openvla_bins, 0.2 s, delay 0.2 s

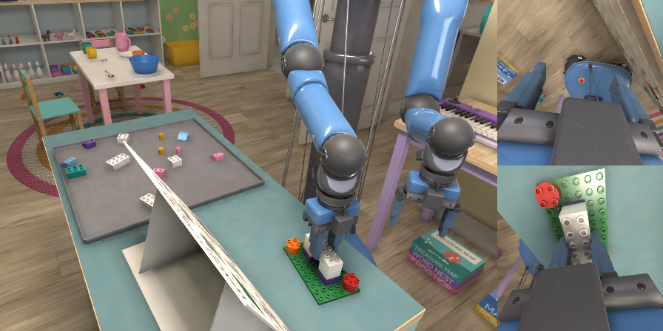R 155 171 742, -4 85 53, -93 15 -33, 30. L 381 133 813, -4 85 53, -96 -19 23, 94. Base. Camera 1394, 4 -85 -53

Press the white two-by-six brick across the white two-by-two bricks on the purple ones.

128 126 127 128 128 128 123 128 128 128 128 128 128 255 128 128 128
